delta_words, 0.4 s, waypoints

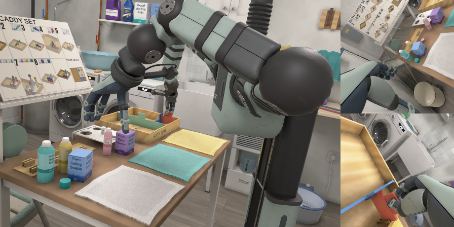R 35 392 1503, 1 100 4, 14 -4 99, 0, tips 14 33 104, 18 45 105, 3 42 105, -9 39 102. L -106 195 612, 0 100 0, 77 0 -63, 81, tips 13 10 103, 18 -89 104, 3 -89 105, -11 -90 102. Base. Camera 480, 3 25 97, 99 -12 0

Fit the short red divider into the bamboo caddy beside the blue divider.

R down 10 tipaway 0 open 1t500533480i497478487m501495498r500494497 L right 0 tipaway 0 B500500500
